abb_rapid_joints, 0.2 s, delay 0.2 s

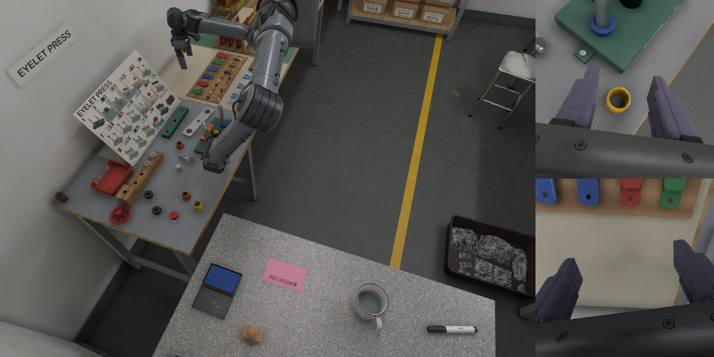R joints 18 -7 -7 92 -12 -111 21, 516 -138 935, 0 0 -100, 0 100 0, 94. L joints 46 94 -103 108 -15 29 -154, 256 389 890, 20 -68 -71, -96 -28 0, 51. Torso joints 512. Base. Camera -76 1171 1919, 10 -55 -83, -99 -12 -4
T_ROB_R: MoveAbsJ [18.2,-7.0,-7.0,91.6,-12.5,-111.0,20.6], vmax, fine, tool0;
T_ROB_R: g_MoveTo 94.0;
T_ROB_L: MoveAbsJ [46.3,94.4,-103.5,108.1,-15.2,29.3,-153.7], vmax, fine, tool0;
T_ROB_L: g_MoveTo 50.5;
Set_torso [512.4];
Set_base [0.0,0.0,0.0];

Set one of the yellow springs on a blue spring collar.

T_ROB_L: MoveAbsJ [44.4,90.8,-104.8,104.5,-11.9,29.3,-153.7], vmax, fine, tool0;
Set_base [0.1,0.0,0.0];
